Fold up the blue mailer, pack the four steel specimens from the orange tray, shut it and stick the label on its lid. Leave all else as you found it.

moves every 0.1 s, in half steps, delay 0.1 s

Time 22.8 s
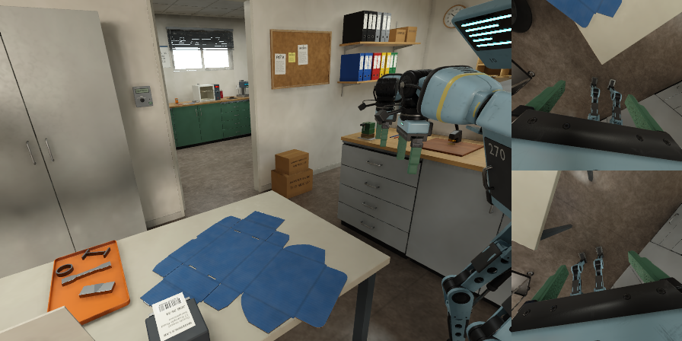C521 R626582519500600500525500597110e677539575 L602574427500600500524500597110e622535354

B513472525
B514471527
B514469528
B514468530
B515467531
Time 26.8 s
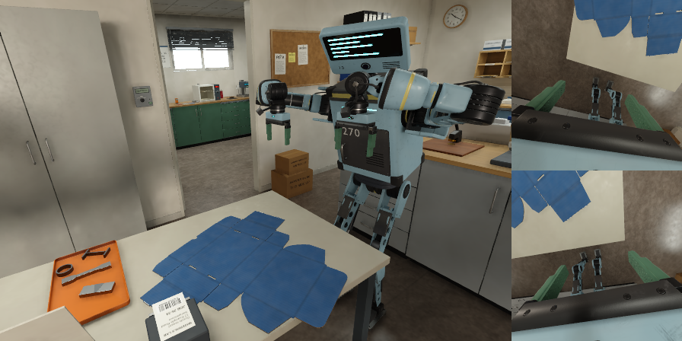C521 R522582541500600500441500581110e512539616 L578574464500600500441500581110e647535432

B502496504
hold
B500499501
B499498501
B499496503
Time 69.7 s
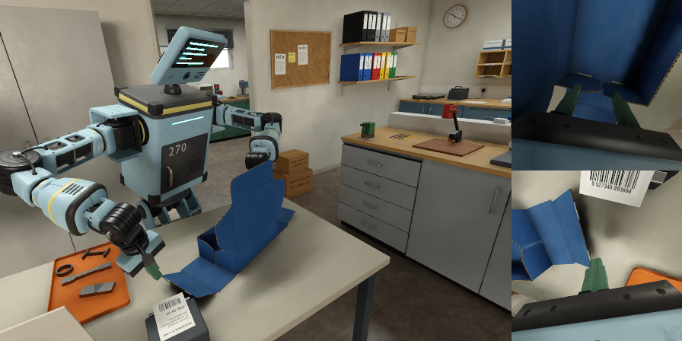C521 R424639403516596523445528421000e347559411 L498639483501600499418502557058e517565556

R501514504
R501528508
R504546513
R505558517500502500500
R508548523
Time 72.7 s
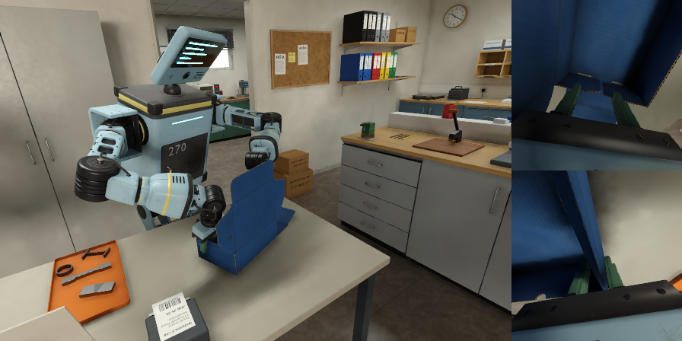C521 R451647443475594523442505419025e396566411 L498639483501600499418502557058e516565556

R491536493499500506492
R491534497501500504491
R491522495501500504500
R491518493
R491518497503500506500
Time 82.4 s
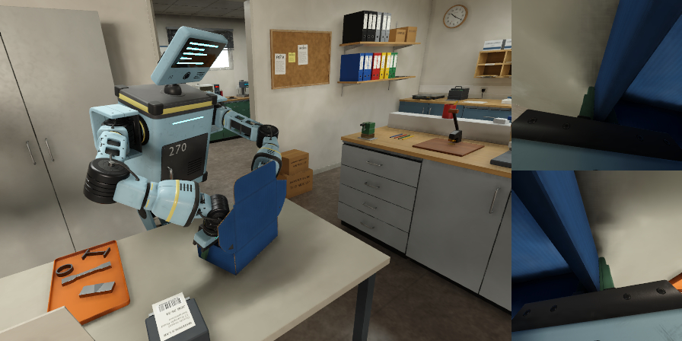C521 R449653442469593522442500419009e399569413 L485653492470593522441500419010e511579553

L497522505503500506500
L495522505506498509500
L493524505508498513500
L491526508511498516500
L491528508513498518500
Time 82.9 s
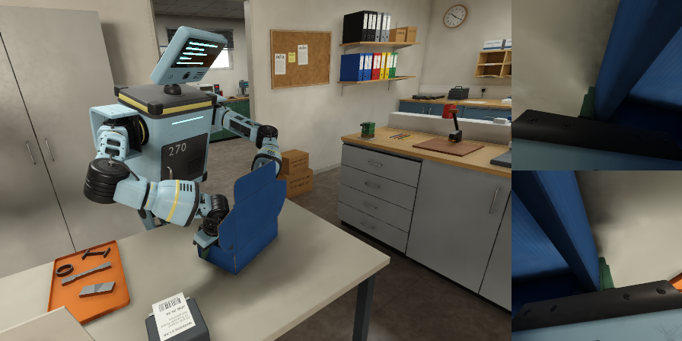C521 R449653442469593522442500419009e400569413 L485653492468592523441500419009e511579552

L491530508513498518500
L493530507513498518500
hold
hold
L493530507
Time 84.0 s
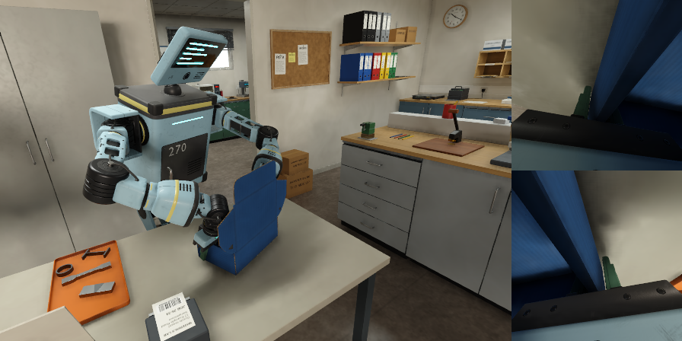C521 R450653442471593522441501419022e399569412 L485654492468592521442499418022e511580553

R502452502487498486503 L499452496491502483500e517454507
R503420493482500475500 L506420499483502474500
R501410492479500469500 L509410503479502471503
R499424492482500475500 L507424503482500475500
R499448494487500482500e468468493 L505448503487500482500
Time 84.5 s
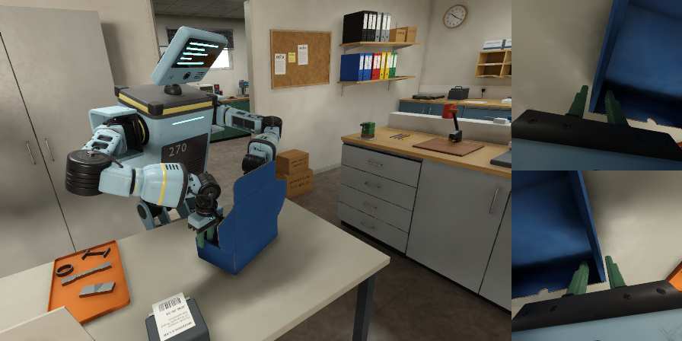C521 R450637442488599509441500419031e390559409 L486639491487599509441500419032e517567557

R501478496 L502476502
R502494498
R500502500500500500500 L500502500500500500500
hold
hold
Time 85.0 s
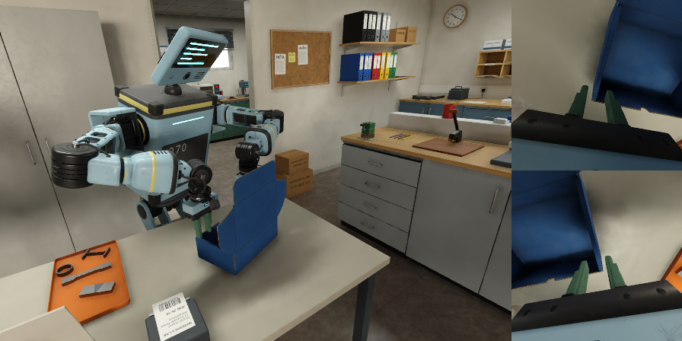C521 R451630441496600503441500419031e385555408 L487631491496600503441500419032e519562559

hold
hold
R500506500 L500504502
R498506500
hold
hold
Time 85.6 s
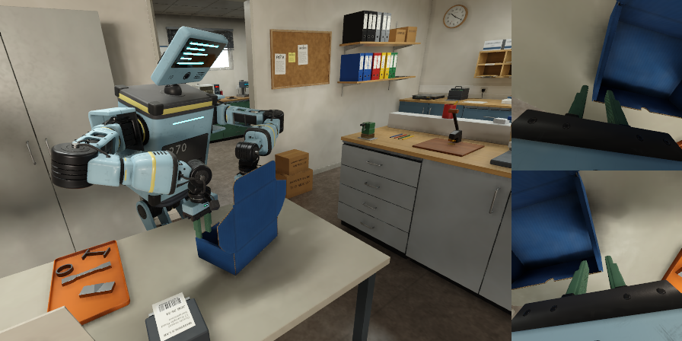C521 R450630441496600503441500419031e385555408 L487631492496600503441500419032e519562560

hold
B500502499
B498508495
B496515489
B495523484
B494528482
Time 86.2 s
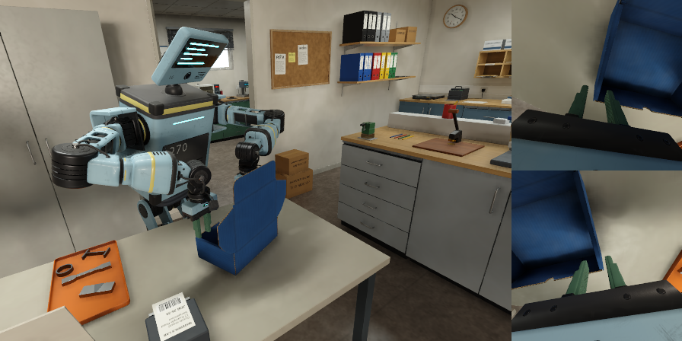C521 R449631443496600503440500420031e384555411 L487631493496600503440500420032e520562561

B494531480
B494529481
B495524483
B496518488
B498510493
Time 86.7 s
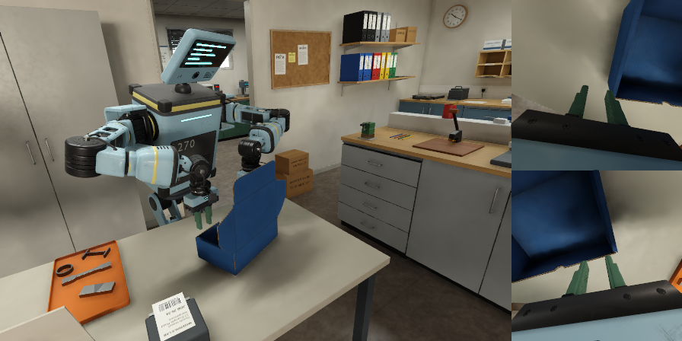C521 R449630455496600503434500425031e381555427 L489631502496600503434500425032e527562567

hold
hold
hold
hold
hold
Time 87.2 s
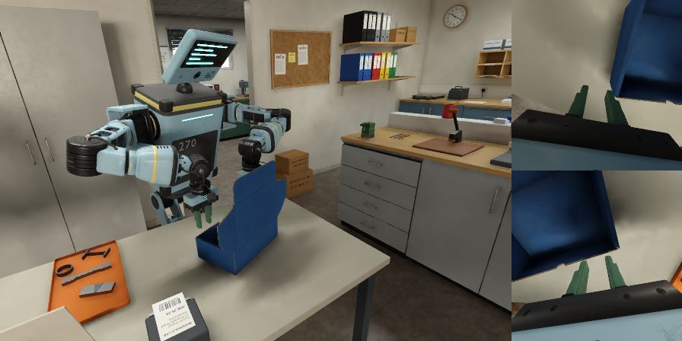C521 R448631456496600503433500425031e380555429 L489631503496600503433500425032e528562567

R477496498500492500500 L506488501498510500500
R450492490500482500503 L514474502494522501503
R414486482500470498500 L525456502488536502500
R385484479500460498500 L533442505486546502500
R372490475500452500500 L535434504484552501500
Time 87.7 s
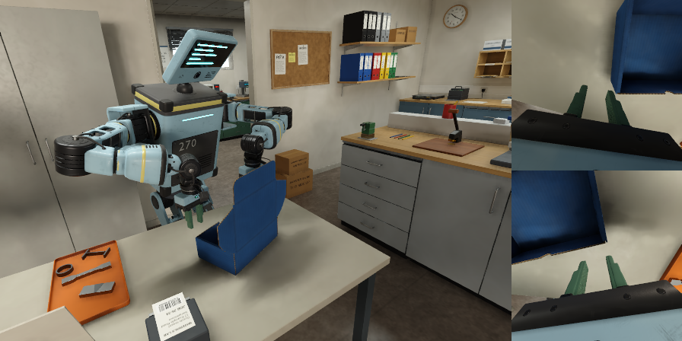C521 R438629454497600503444500417034e368554430 L493626503496600499423496437035e531560571

R369502469500450500500 L539432502484556501500
R370514463500448500500 L541438491486558500500
R372524461500448500500 L543442479488558498500e507472515
R371530459500448500500 L547446466489556496500
R371530459500446500503 L549446455489556496500
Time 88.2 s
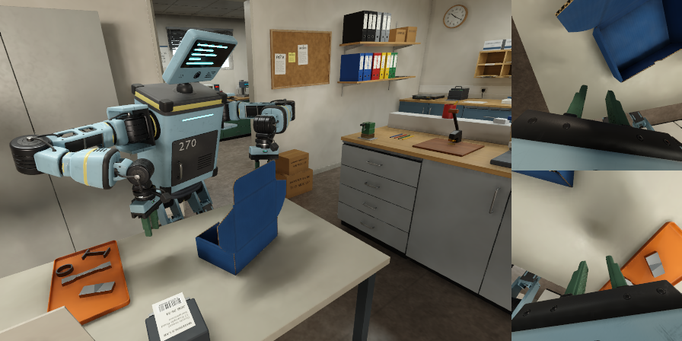C521 R403630445498600501487501401034e329556444 L504608502492599488402490485035e535552580

R373530457500446500500e408506593 L549448451489558496500
R373532457500446500500 L549448453487558494500
R377534458500446498500 L549450453487558494500
R382532463500450500500 L545454456489554494500
R408524471498460500500e474496547 L537464465491542495500
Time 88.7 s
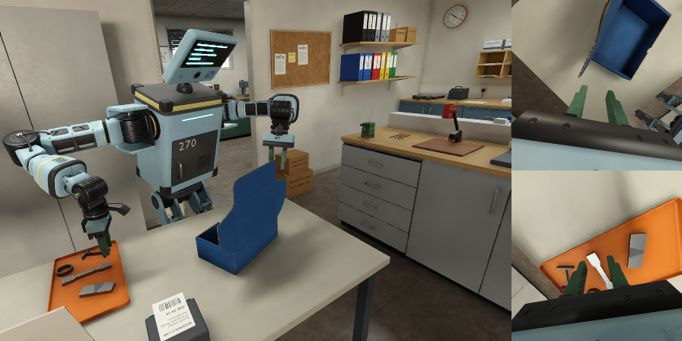C521 R369639433500600501536501407037e306556468 L517594489487598482408495539035e533548575

R440514480498472500500 L525476478495528497500
R472506489500486500500 L512490490497514496500
R491502495500496500500
L500502500
hold
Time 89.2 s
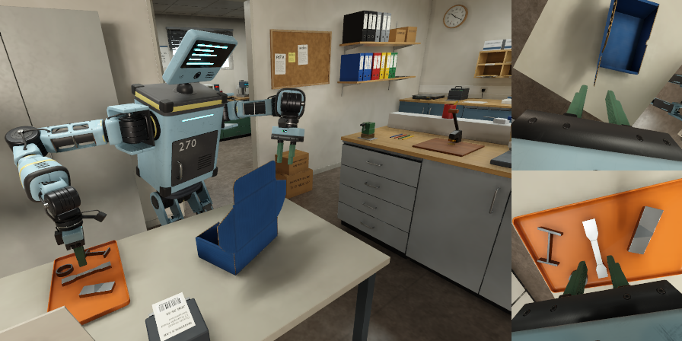C521 R354642428500600500556500417037e302555475 L523588484486597480419500559035e530546571

hold
hold
R500498500 L500498498
R500496500
hold
L500500500
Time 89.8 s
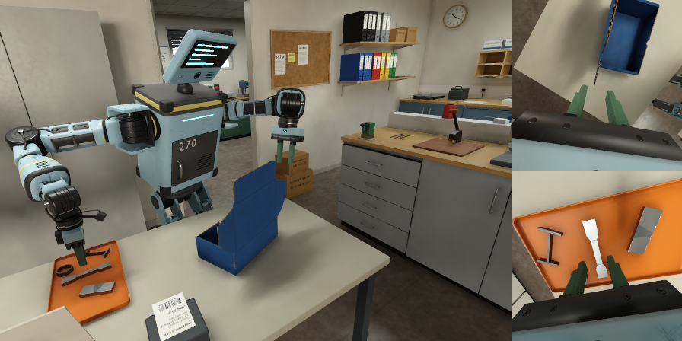C521 R354642428500600500556500417037e302555475 L523588483486597480419500559035e530546570

hold
hold
R500516500
R500534500
R500550498
R500554498500502500500e514510475
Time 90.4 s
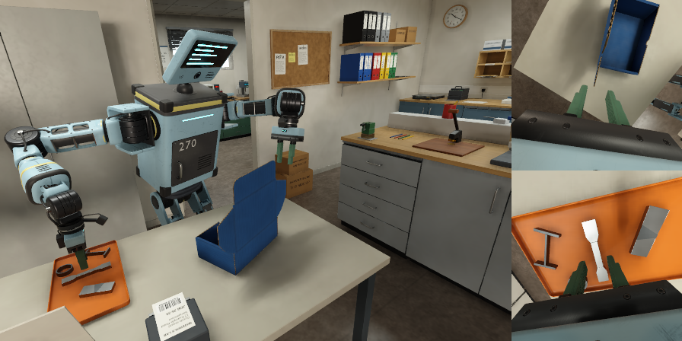C521 R354647429500600500555500417037e303555473 L523588483486597480419500559035e530546570

R500542500e511512482
R500524500
R500510502
hold
R500500500
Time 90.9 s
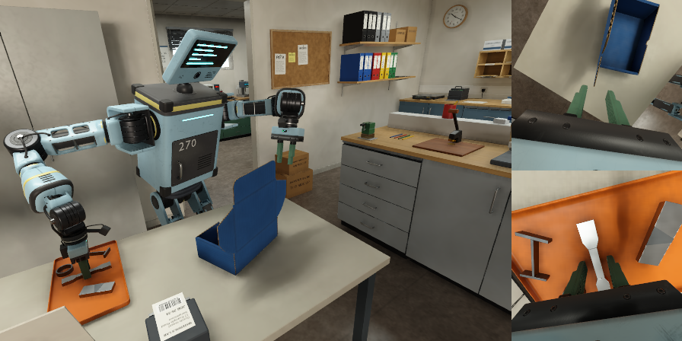C521 R354655428500600500555500416037e305557469 L523588483486597480419500559035e530546570

R500500500500500500463
hold
R500500500
hold
hold
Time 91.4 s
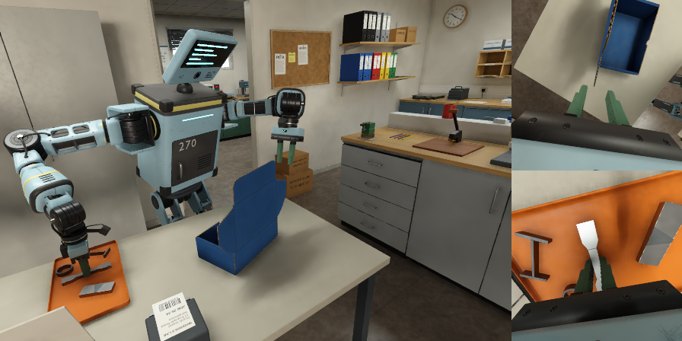C521 R354655428500600500555500416014e305556469 L523588483486597480419500559035e530546570

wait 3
R500488500
R502470500
R520448501500506500500
R543434505500514500500
R579442509500524500500e516506475
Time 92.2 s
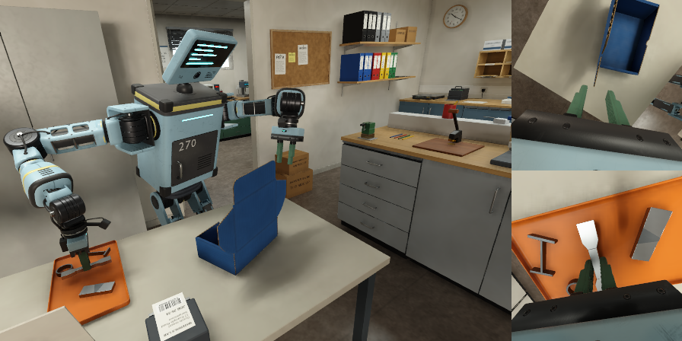C521 R357647429500600500552500414013e304555471 L523588483486597480419500559035e530546570

R610460512500534500500e535512445
R628470513500538500500e556508422
R632474514500540500500e572504411
R632474514500542498500 L500498500
R632476514500542498500
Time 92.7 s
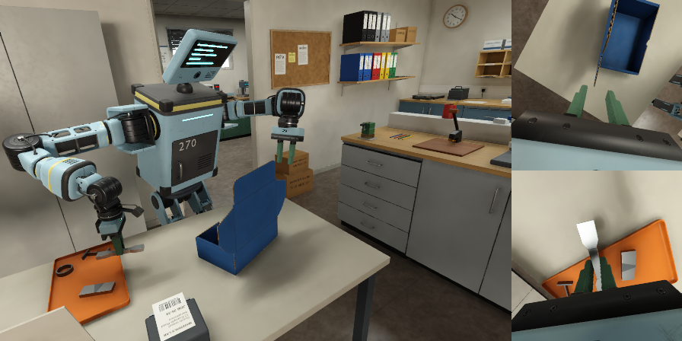C521 R388637432499600500521500402013e316557456 L523588483486597480419500559035e530546570

R632474514500542498500
R630476514500542498500
R631476516500542498500
R633478516500542500500e629482450
R633480516500542500500
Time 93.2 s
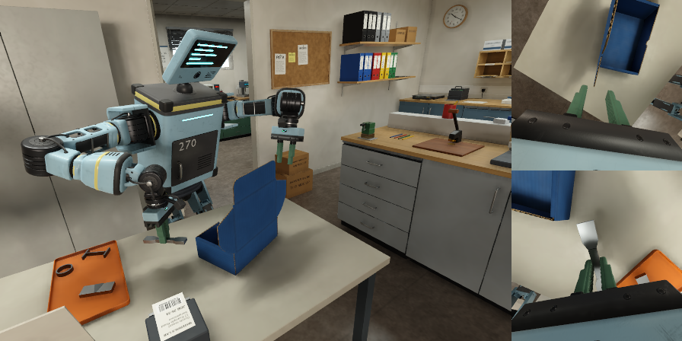C521 R420632436500600500486500401013e346555435 L523588483486597480419500559035e530546570

R633482516500540498500
R631490516500540498500
R625498517500540498500
R600518514500532498500e603508507
R570542508498522498500e577516509
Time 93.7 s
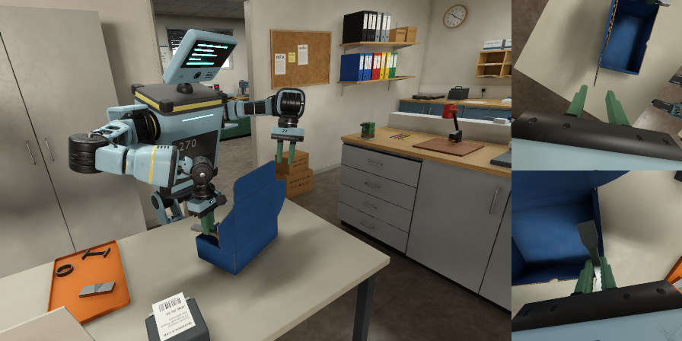C521 R458629441500600501447500415013e382553430 L523588483486597480419500559035e530546570

R535570502e546532508
R508590501500502500500e523544506
R498586498e513542506
R496572499e509536507
R496550499e505524505
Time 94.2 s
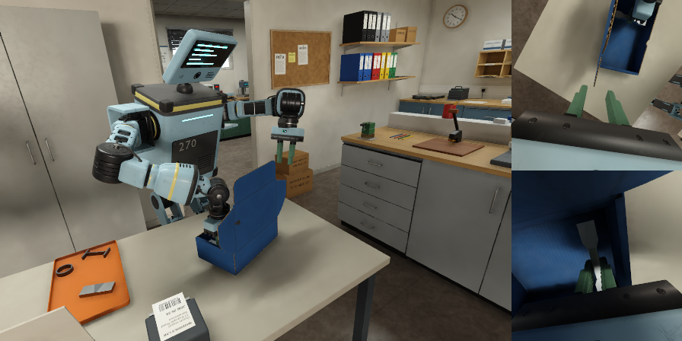C521 R465649442500600500441500419013e395562432 L523588483486597480419500559035e530546570

R498532498e505514503
R498518500
R498508498500500500511
hold
R498502500
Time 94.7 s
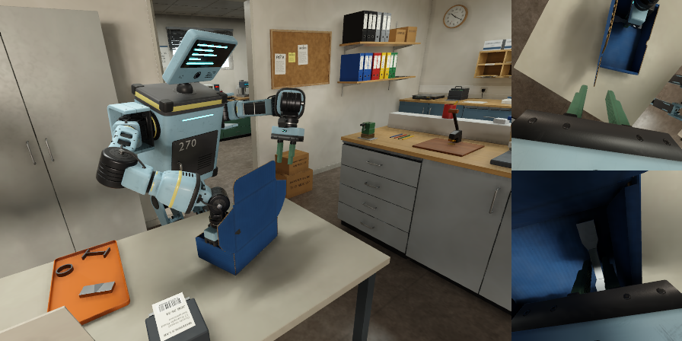C521 R465656442500600500441500419024e397566433 L523588483486597480419500559035e530546570

hold
hold
hold
R500488500
R500472500
R500442500
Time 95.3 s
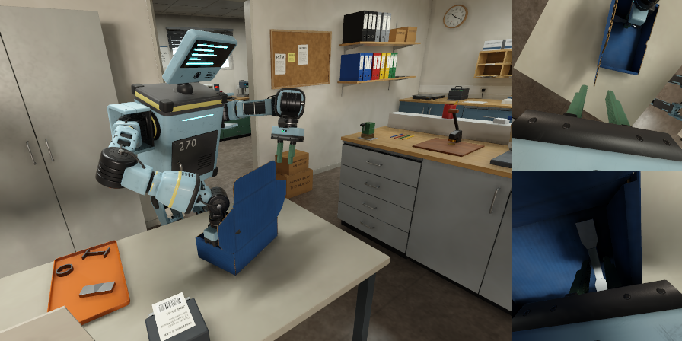C521 R465655442500600500441500419024e396566433 L523588483486597480419500559035e530546570

R498418502
R488402502500498500500e470448491
R470404501500494500506e458448491
R437430497500486500500e429462490
R406464494500480502505
